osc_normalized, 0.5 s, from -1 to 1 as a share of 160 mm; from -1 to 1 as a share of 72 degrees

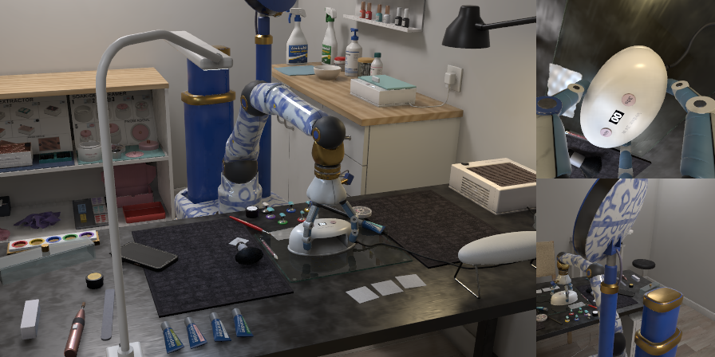R 593 -41 789, -1 0 -100, 99 -17 -1, 113, tips 0 -62 147, 56 32 148, -58 34 148. Base. Camera 1664 -792 1418, -82 46 -35, 49 87 0

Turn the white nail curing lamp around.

[0.026, 0.002, 0.082, 0.001, -0.002, -0.141, -0.38, 0.000, 0.000, 0.000, 0.000, 0.000, 0.000, 0.000, 0.000, 0.000, 0.000, 0.000, 0.000]
